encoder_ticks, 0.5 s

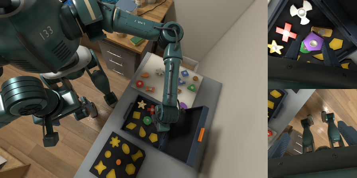R joints 101 14 -80 105 -76 99 -87, 352 9 293, 0 0 -100, 0 -100 0, 110. L joints 82 52 -98 85 86 -76 100, 506 311 72, 0 0 -100, 91 -42 0, 45. Torso joints 412. Base. Camera 517 155 731, -32 18 -93, 47 88 1
3197,2211,1136,3248,1181,3175,1060,110,2982,2634,934,3019,3029,1188,3180,45,412,0,0,2048

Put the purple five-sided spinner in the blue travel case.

3197,2211,1136,3248,1181,3175,1061,110,2957,2462,959,2815,3036,1184,3327,35,412,0,0,2048
